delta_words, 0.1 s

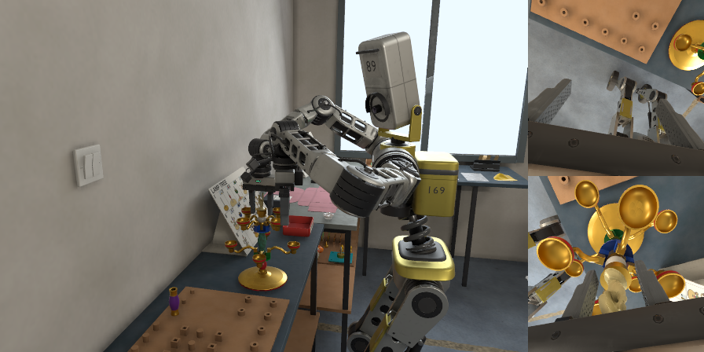R -15 425 1258, 0 100 0, -94 0 33, 49. L 51 341 992, 0 100 0, 8 0 100, 110. Base. Camera 674, 0 24 97, 100 1 0

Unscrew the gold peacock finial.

R right 0 cw 6 L right 0 B500500500
